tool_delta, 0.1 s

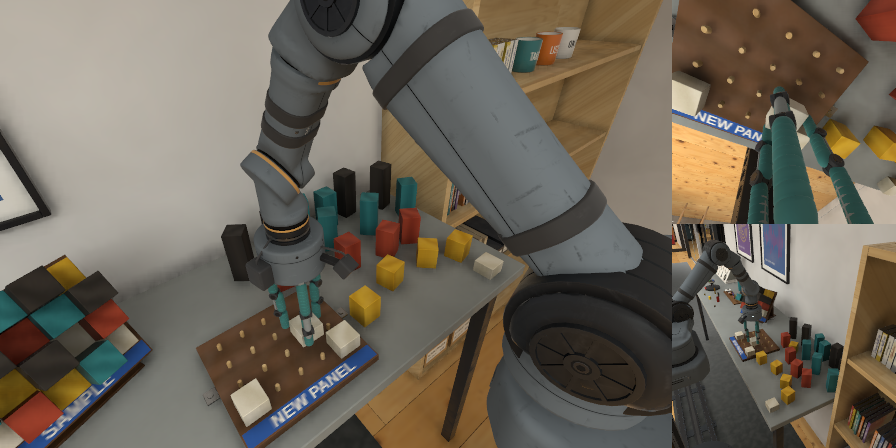R -83 490 401, 0 100 0, -34 0 94, 51. Base. Camera 557, -3 57 82, 100 5 0

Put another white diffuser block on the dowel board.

R499500510500500500481 B500500500
